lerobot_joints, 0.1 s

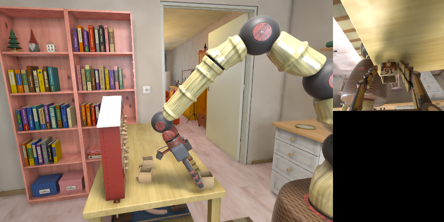R joints 28 21 23 93 -11 71 166, 408 -254 38, -50 5 -87, -13 -99 1, 70. Torso joints 63. Base. Camera 650 369 448, -19 -96 -19, -98 20 -2
{"j1.pos": 27.7, "j2.pos": 21.5, "j3.pos": 22.9, "j4.pos": 93.3, "j5.pos": -11.1, "j6.pos": 70.5, "j7.pos": 166.0, "grip.pos": 53, "t1.pos": 62.8, "forward.pos": 0.0, "left.pos": 0.0, "turn_left.pos": 0.0}

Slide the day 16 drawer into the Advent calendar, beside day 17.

{"j1.pos": 27.7, "j2.pos": 21.5, "j3.pos": 22.9, "j4.pos": 93.3, "j5.pos": -11.1, "j6.pos": 70.5, "j7.pos": 166.0, "grip.pos": 32, "t1.pos": 62.8, "forward.pos": 0.0, "left.pos": 0.1, "turn_left.pos": 0.0}
